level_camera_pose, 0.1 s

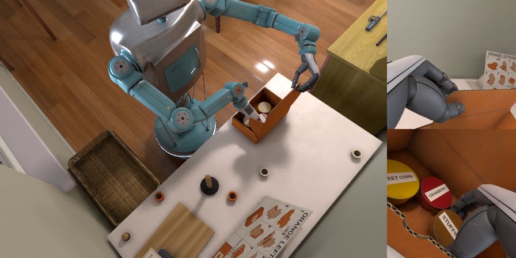R 150 1204 594, -2 100 -2, 70 0 -72, 68, tips 15 5 124, 20 87 125, 4 88 125. L 317 946 614, -62 50 -60, -69 2 73, 6, tips 16 -34 124, 21 -55 125, 4 -56 125. Base. Camera 2021, -10 90 43, 99 11 0
R537801398498600498570500428068t500500500i500500500m500500500 L579737403438550440431502573006t500500500i500500500m500500500 B500500500

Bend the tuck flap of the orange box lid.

R537804399496600499570503429069i503502500m500501500 L576738407445549432433523571000t500496500i500505500m500505500
